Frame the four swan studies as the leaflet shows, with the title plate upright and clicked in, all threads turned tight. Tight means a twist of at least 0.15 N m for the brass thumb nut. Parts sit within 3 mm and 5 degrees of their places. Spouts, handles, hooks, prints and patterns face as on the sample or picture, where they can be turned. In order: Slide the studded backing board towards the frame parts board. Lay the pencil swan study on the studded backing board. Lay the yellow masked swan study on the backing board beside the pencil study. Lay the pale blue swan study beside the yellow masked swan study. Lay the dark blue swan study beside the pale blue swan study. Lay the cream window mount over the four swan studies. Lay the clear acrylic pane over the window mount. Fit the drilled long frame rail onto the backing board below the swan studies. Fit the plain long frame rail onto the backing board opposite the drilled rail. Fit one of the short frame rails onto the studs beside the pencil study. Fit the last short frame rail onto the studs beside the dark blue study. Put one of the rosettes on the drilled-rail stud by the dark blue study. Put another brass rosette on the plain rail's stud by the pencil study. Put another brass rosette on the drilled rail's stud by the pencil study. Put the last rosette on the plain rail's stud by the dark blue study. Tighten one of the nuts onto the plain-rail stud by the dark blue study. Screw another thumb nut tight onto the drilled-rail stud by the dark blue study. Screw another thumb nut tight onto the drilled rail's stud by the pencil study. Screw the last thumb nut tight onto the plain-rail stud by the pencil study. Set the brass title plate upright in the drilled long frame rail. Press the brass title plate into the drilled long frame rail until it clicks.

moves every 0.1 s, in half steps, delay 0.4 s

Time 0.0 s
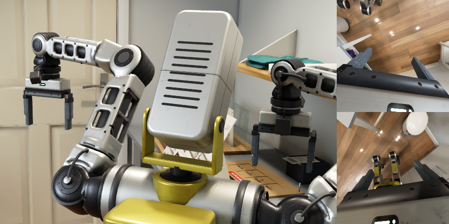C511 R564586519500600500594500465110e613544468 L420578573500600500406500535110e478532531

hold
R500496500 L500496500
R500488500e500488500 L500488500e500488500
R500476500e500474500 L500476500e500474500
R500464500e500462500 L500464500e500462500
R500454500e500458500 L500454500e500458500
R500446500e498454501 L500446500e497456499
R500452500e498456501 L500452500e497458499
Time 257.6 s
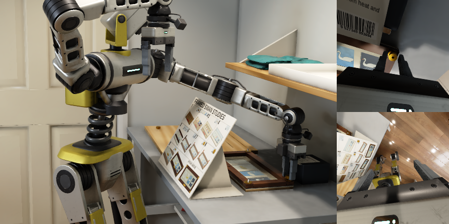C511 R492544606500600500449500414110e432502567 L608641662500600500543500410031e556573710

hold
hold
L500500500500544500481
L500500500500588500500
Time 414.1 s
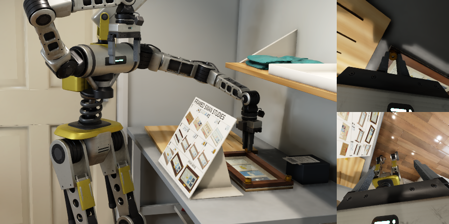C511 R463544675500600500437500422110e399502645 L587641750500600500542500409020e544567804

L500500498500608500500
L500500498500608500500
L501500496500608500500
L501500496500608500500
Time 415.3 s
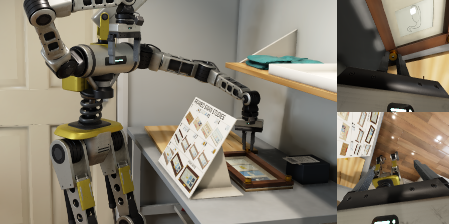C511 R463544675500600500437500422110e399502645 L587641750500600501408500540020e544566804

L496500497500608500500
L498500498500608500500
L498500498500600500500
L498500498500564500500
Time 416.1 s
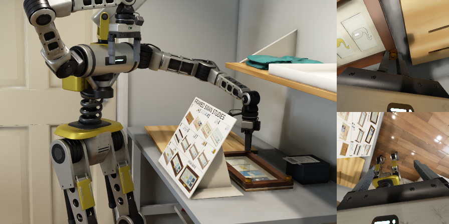C511 R463544675500600500437500422110e399502645 L587641750500600500542500591020e544565804

L500500500500394500500
L500500500500394500500
L500500500500396500500e502496498
L500500500500396500500
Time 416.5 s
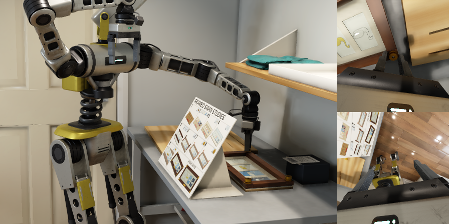C511 R463544675500600500437500422110e399502645 L587641749500600500522500597031e544565804

L500500500500394500500
L500500502500394500500
L500500500500394500500
L500500500500396500500
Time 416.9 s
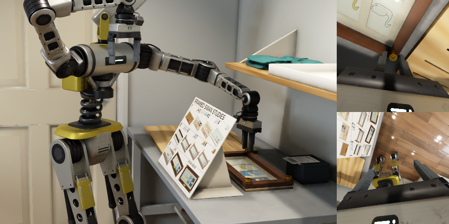C511 R463544675500600500437500422110e399502645 L587641749500600500447500585031e544566804

L500500500500396500500
L500500500498394500500
L500500500498394500500
L500500500500396500500
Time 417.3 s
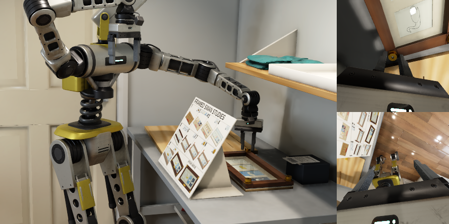C511 R463544675500600500437500422110e399502645 L587641750500600500402500522031e544566804

L500500500500396500500
L500500500500394500500
L500500500500394502500e500496498
L500500500500396502500
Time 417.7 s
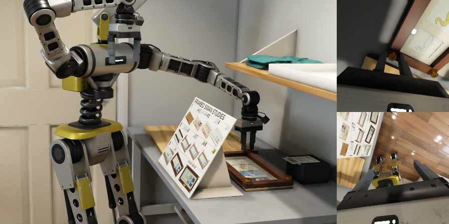C511 R463544675500600500437500422110e399502645 L587641750500600500415500447031e544567804

L500500500500396500500
L500502500500394500500
L500500500500394500500
L500500500500396500500
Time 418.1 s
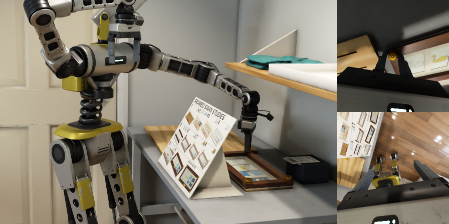C511 R463544675500600500437500422110e399502645 L587641750500600500478500402031e544567804

L500500500500402500500
L500500500500438500500
L500500500500478500500
hold
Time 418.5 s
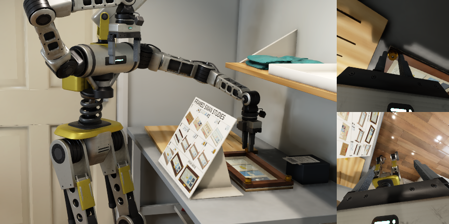C511 R463544675500600500437500422110e399502645 L587641750500600500553500416031e544568804

hold
L500500500500544500481
L500500500500588500500
L500500500500606500500
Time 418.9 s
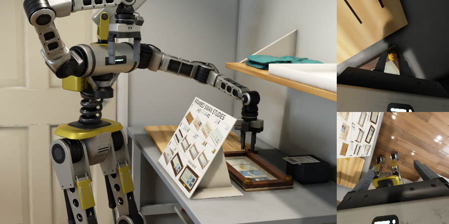C511 R463544675500600500437500422110e399502645 L587641750500600500586500449031e543568804

L500500500500608500500
L500500498500608500500
L500500498500606500500
L500500498500606500500
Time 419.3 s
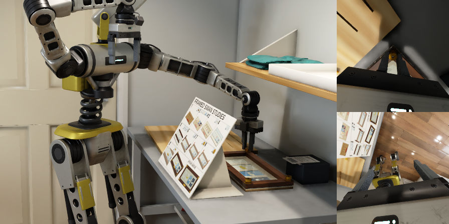C511 R463544675500600500437500422110e399502645 L587641750500600500566500425021e543568804

L500500498500608498500
L500500498500608498500
L500500498500608500500e502490498
L500500498500608500500
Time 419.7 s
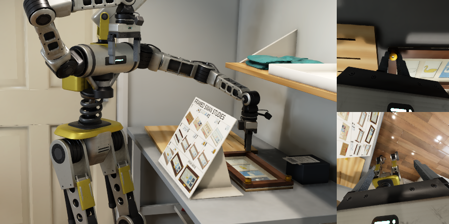C511 R463544675500600500437500422110e399502645 L587641750500600500492500400021e544568804

L500500498500600500500
L501500496500562500500
L501500496500524500500
hold
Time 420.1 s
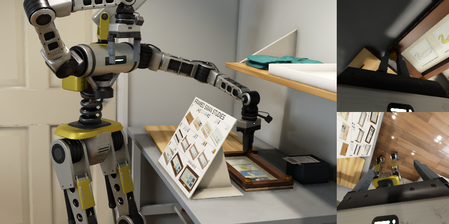C511 R463544675500600500437500422110e399502645 L587641750500600500423500436021e544567804

hold
L499500496498546500500
L499500496498586500500
L499500496498566500500
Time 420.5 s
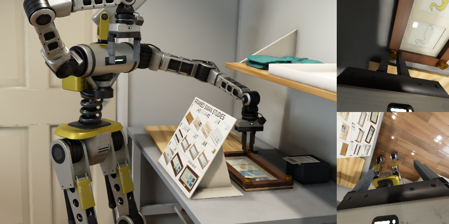C511 R463544675500600500437500422110e399502645 L587641750500600501402500479021e544566804

L498500500500526500500
hold
hold
hold
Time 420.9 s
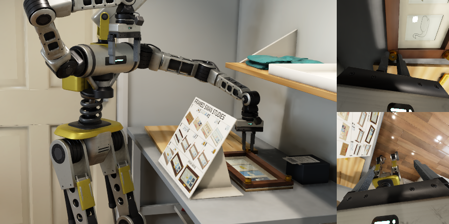C511 R463544675500600500437500422110e399502645 L587641750500600500400500510022e544566804

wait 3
L500500502500534500500
L500500502500562500500
L500500502500546500500
hold
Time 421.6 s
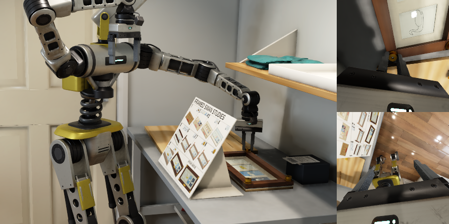C511 R463544675500600500437500422110e399502645 L587641749500600500402500521022e544566804

hold
L498500500502500500500
hold
hold
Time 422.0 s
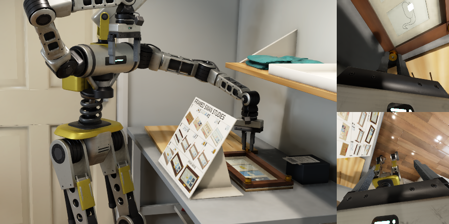C511 R463544675500600500437500422110e399502645 L587641750500600500413500549021e544566804

L498500500500500500511
hold
hold
hold
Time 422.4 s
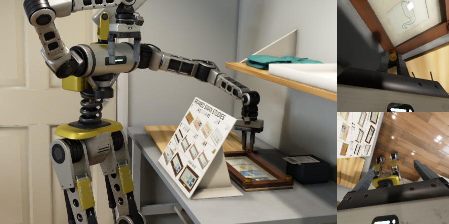C511 R463544675500600500437500422110e399502645 L587641750500600500413500549020e544566804

L498490502500498502500
L493472505500496500500
L475462511498488500500
L446464524500476500500
L424474532500468500500
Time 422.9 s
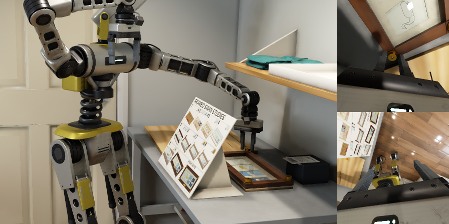C511 R463544675500600500437500422110e399502645 L587641750500600501413500549031e544566804

L413482530500466500500
L407492527500464502500
L406500524500464502500
L404506524500464502500
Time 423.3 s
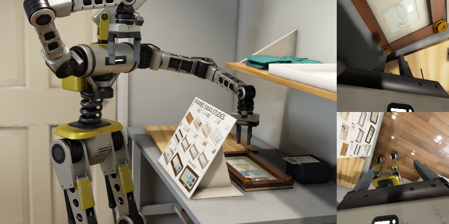C511 R463544675500600500437500422110e399502645 L581635753500600500409500541031e543563811

L404508522500464502500
L408510523500466502500
L418510525500470500500
L434506524500474500500
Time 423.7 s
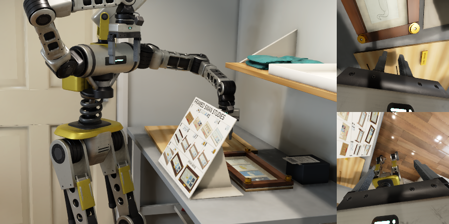C511 R463544675500600500437500422110e399502645 L561632759500600500401500515031e538560825

L454502517502482502500
L473500511502490502500
hold
L498500502500498500500
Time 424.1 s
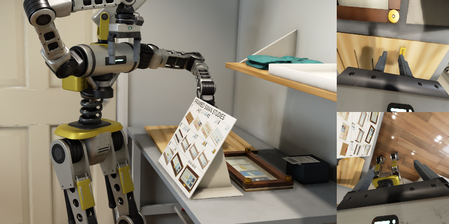C511 R463544675500600500437500422110e399502645 L542634764501600500400501491031e533558832

hold
hold
hold
hold
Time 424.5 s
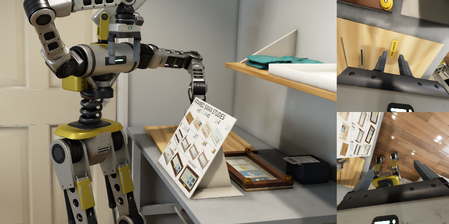C511 R463544675500600500437500422110e399502645 L535634766500600500402500481031e531558835

hold
L502500498
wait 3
L501520496
L502540492
L502544492
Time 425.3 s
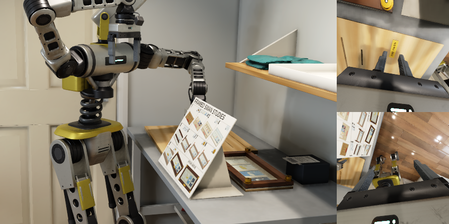C511 R463544675500600500437500422110e399502645 L535634766500600500402500481031e531558835

L501534496e509506487
L500518500
hold
hold
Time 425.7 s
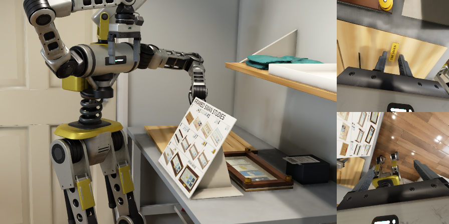C511 R463544675500600500437500422110e399502645 L535640765500600500402500481031e532559833

L500500498500502500477
hold
L500500500
hold
hold
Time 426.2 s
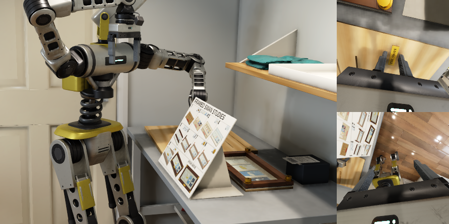C511 R463544675500600500437500422110e399502645 L535643765500600500402500481031e533560831

hold
L500480500
L502462498
L507456487
L517460475500498500500
L538468465500496500500
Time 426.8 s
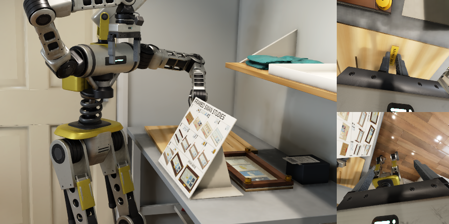C511 R463544675500600500437500422110e399502645 L535643765500600500402500482017e533560831

L555476458498494500500
L551488437
L539498416
L529504406500498500500
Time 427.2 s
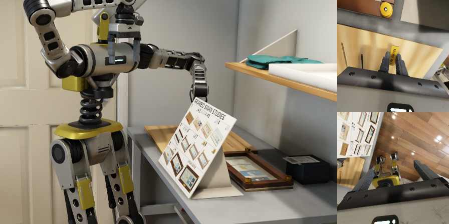C511 R463544675500600500437500422110e399502645 L537635762500600500402500481017e534559831

L527504403
L525504403e525510405
L523504405e517510401
L523504405e509514404
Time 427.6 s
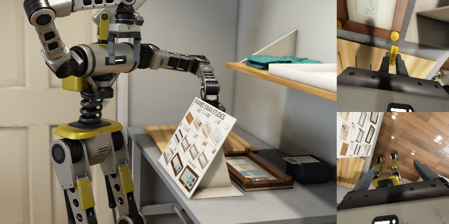C511 R463544675500600500437500422110e399502645 L547632749500600500402500479017e540562819

L522506407e503512403
L521504412500498498500
L519504424
L513504443
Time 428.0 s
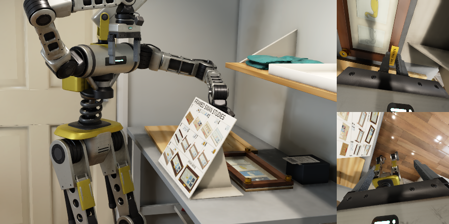C511 R463544675500600500437500422110e399502645 L553633728500600500403500478017e545565799

L509502463
L506500481
hold
hold
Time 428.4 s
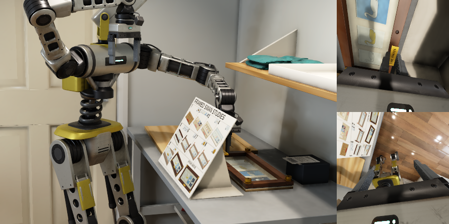C511 R463544675500600500437500422110e399502645 L558634709500600501403500477017e545567779

hold
hold
hold
hold
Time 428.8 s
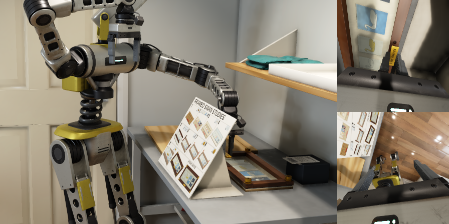C511 R463544675500600500437500422110e399502645 L559634704501600500403501477017e544568773

hold
L503508486
L508516471
L509522465
L508524471
L503520482498502500500
L501516494
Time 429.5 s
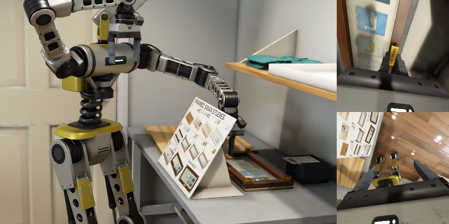C511 R463544675500600500437500422110e399502645 L559635702500600500403500477017e543568772

L500512500500500500500
L500512500
L500512500
L500512500
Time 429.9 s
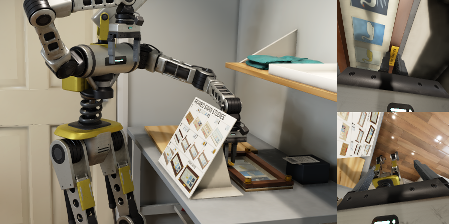C511 R463544675500600500437500422110e399502645 L561640697500600500403500477017e540570765

L500508500
hold
hold
L500512500
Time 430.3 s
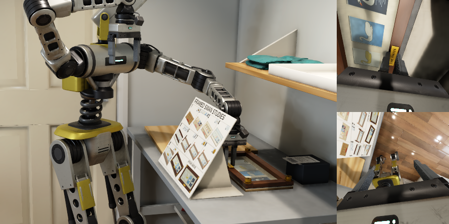C511 R463544675500600500437500422110e399502645 L561642697500600500403500477017e540571764

L500516500
L500520500
L500524500
hold
L500524502
hold
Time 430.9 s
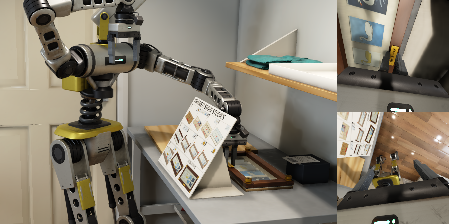C511 R463544676500600500437500422110e399502645 L561642697501600500403501477017e539572763

hold
L500518502
L500512502
L500506502
L500502500500500500510
L500500500500500500509
hold
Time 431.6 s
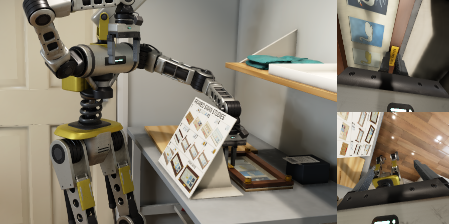C511 R462544676500600500437500422110e399502645 L561643697501600500403501477017e539572764

hold
hold
L500492500
L500486500500500500474
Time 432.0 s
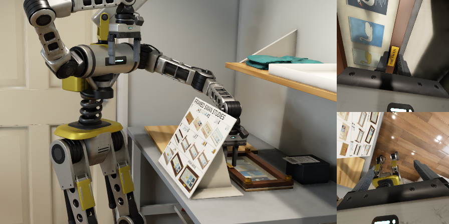C511 R463544675500600500437500422110e399502645 L561643697501600500403500477026e540572764

L500490500
hold
hold
hold
